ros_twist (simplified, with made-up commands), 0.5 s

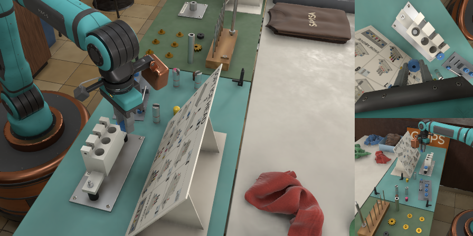R 730 -267 990, 0 1 -100, -88 47 0, 28. Camera 1051 -753 1572, -25 67 -70, 93 36 0

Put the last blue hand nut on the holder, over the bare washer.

twist: {linear: {x: -0.082, y: -0.187, z: -0.065}, angular: {x: 0.00, y: 0.01, z: -0.18}}
gripper: {position: 0.000}
